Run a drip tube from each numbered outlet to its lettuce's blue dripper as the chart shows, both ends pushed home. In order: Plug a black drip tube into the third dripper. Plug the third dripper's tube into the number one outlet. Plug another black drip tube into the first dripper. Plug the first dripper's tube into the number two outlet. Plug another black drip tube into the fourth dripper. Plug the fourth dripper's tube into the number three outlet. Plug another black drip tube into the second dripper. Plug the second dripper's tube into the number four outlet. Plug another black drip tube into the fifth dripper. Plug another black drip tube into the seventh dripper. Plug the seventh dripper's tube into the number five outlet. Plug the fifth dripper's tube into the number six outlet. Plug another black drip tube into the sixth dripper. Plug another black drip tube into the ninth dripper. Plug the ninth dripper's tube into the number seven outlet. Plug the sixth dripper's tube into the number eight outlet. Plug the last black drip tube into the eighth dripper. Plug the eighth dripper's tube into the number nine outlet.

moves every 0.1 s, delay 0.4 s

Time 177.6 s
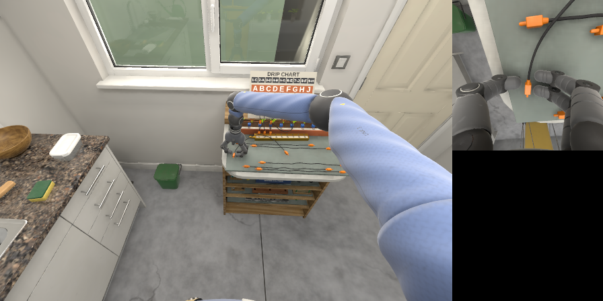C547 R515716447500600500597500477021t500478659i515521660m485522660e580585372

Rt500503500i500495500m500495500
Rt500503500i500495500m500495500
Rt500503500i500495500m500495500
Rt500499500i500495500m500501500
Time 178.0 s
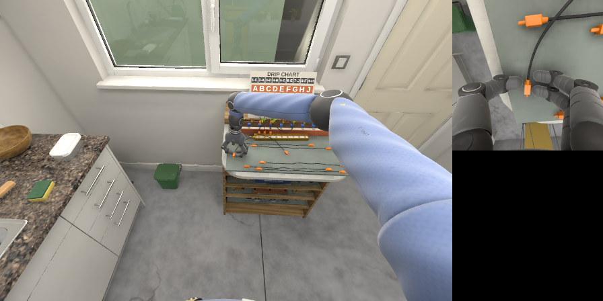C547 R515717447500600500597500477014t500481659i515517660m485518660e580586372

Rt500498500i500495500m500501500
R500498499i500495500
R499495499i500495500
R499489498i500495500
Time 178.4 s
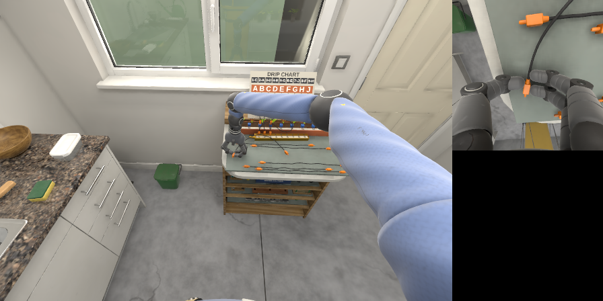C547 R515717447500600500597500477007t500484659i515512660m485514660e580586372

R499484498t500503499i500499499m500499500
R499483499t500506498i500497498m500496499
R499485499m500496498
R499491499t500505498i500497498m500496498
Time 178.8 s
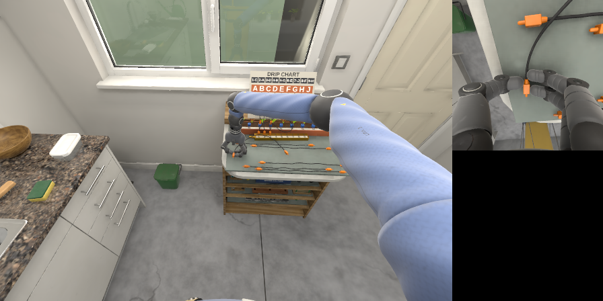C547 R515716447500600500597500477007t500481659i515507660m485515660e580585372

Rt500505498m500495498
Ri500496498
Rt500505497
Rt500506497
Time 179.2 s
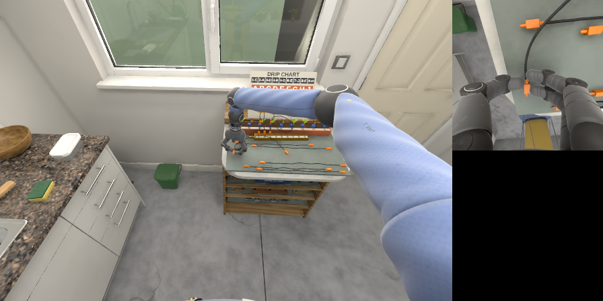C547 R515710447500600500597500477004t500484658i515506660m485515660e582582372

R501496500504499499500i500496498m500494498
R503494503508499499500
R506490507515500498500
R508486510522500497500i500495497m500494497
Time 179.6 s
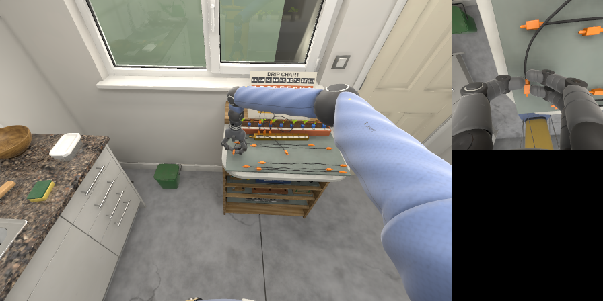C547 R515710447500600500597500477004t500484659i515506660m485515660e582581372

R510483513528500496500t500507496m500493497
R512482514531500495500t500508496i500494497
R512482515533500495500t500509495i500494496m500492496
R512483516534499495500t500510495i500493496m500491496
